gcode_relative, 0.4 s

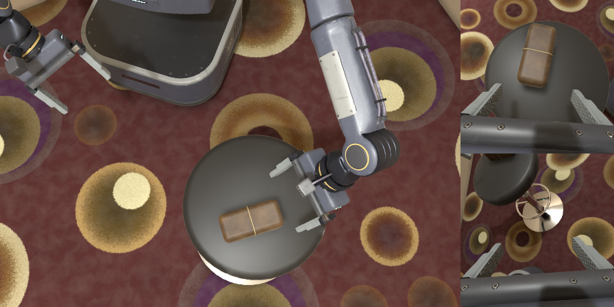R 480 88 661, 13 60 -79, 73 -60 -33, 110. L 549 560 623, 34 -38 -86, -73 -68 2, 110. Camera 717 501 1446, -26 -10 -96, -33 94 -1

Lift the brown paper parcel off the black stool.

T1 G91 G1 X1.8 Y4.3 Z4.6 A1.7 B-1.5 C2.7 S110.0
T2 G91 G1 X4.3 Y2.3 Z-0.4 A-0.3 B-0.5 C-1.3 S110.0
